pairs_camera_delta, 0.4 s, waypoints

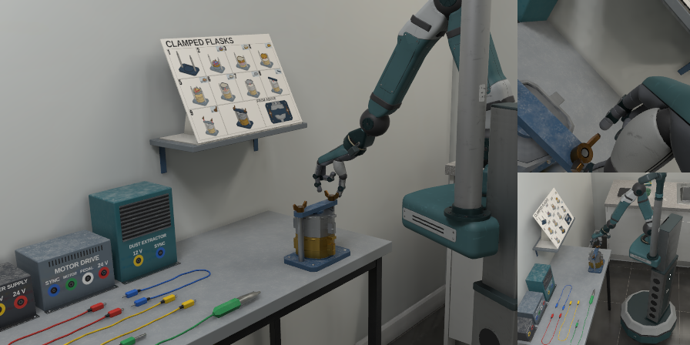R 194 48 1636, -3 96 29, -78 -20 60, 29, tips 13 17 124, 15 78 125, 6 44 74. Base. Camera 615, -4 -97 -23

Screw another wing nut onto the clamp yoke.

position x=-10 y=+3 z=-8 rotation rx=-0.2 ry=-1.3 rz=-0.3 grip=+3 thumb thumb_x=+2 thumb_y=-4 thumb_z=+0 middle middle_x=+0 middle_y=+0 middle_z=+0 | base forward=+0 left=+0 turn_left=+0.0
